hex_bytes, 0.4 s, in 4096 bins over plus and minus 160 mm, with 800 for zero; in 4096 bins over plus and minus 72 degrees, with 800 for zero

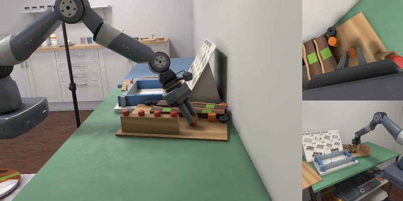R 121 339 896, 46 86 -20, -48 6 -87, 26. Base. Camera 379, -2 28 96, 100 7 0

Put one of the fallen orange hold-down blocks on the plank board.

7F6802819800800800941800800800
